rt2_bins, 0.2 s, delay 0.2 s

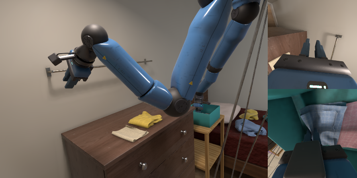R 418 -438 37, -9 34 -93, -1 -94 -34, 10. L 493 542 508, 81 12 -58, 59 -15 79, 22. Base. Camera -78 763 558, 70 -69 -18, -71 -70 -10

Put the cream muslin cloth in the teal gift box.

0 129 129 128 128 128 128 200 128 128 128 128 128 128 195 128 128 128
